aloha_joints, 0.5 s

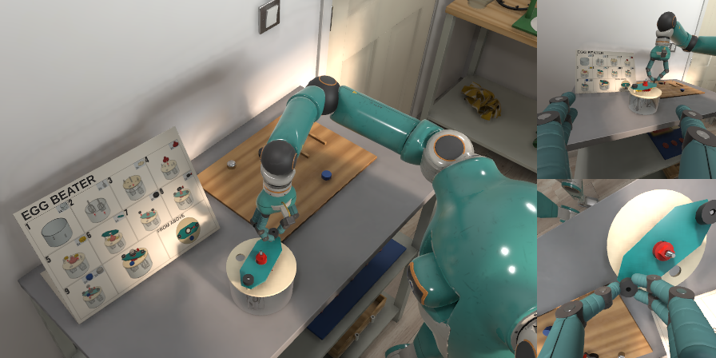R joints 95 69 -58 112 -82 99 -131, 449 -199 153, 3 -1 -100, 96 29 2, 14, tips 0 -15 145, 12 15 146, -12 17 146. L joints 24 41 18 117 -69 66 -135, 453 196 197, 36 -93 -7, -93 -37 0, 126, tips 0 75 145, 12 -74 147, -12 -74 147. Torso joints 448. Base. Camera 574 609 1170, -9 -69 -72, -99 14 0
[0.425, 0.714, 0.308, 2.039, -1.209, 1.154, -2.360, 1.00, 0.000, 0.075, 0.145, 0.012, -0.074, 0.147, -0.012, -0.074, 0.147, 1.654, 1.198, -1.007, 1.949, -1.430, 1.731, -2.289, 0.11, 0.000, -0.015, 0.145, 0.012, 0.015, 0.146, -0.012, 0.017, 0.146, 0.448, 0.000, 0.000, 0.000]

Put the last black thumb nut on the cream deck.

[0.425, 0.713, 0.308, 2.039, -1.209, 1.154, -2.361, 1.00, 0.000, 0.075, 0.145, 0.012, -0.074, 0.147, -0.012, -0.074, 0.147, 1.636, 1.196, -1.014, 1.955, -1.449, 1.715, -2.290, 0.00, 0.000, 0.003, 0.136, 0.012, 0.000, 0.140, -0.012, 0.000, 0.140, 0.448, 0.000, 0.000, 0.000]
